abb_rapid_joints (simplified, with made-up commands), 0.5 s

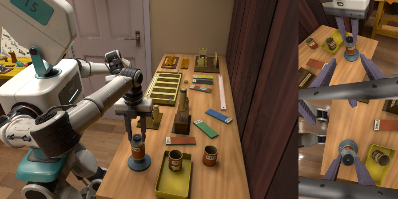R joints 117 33 -101 103 -67 90 -18, 423 -122 144, 0 0 -100, 100 -7 0, 42. L joints 67 38 -45 136 -103 80 24, 380 1 186, 33 -67 -67, -90 -44 0, 76. Torso joints 330. Base. Camera 538 -739 705, -8 84 -53, 100 7 -4
T_ROB_R: MoveAbsJ [117.4,32.8,-100.6,102.9,-66.9,89.6,-18.1], v10, fine, tool0;
T_ROB_R: g_MoveTo 41.7;
T_ROB_L: MoveAbsJ [67.1,38.4,-45.1,135.7,-102.5,80.0,23.9], v10, fine, tool0;
T_ROB_L: g_MoveTo 76.2;
Set_torso [330.0];
Set_base [0.0,0.0,0.0];

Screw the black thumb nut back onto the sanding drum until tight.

T_ROB_R: MoveAbsJ [112.5,33.3,-94.5,102.7,-69.9,93.6,-76.3], v50, fine, tool0;
T_ROB_L: MoveAbsJ [67.0,38.5,-45.1,135.7,-102.6,79.9,23.8], v10, fine, tool0;
Set_base [-0.2,0.0,0.0];
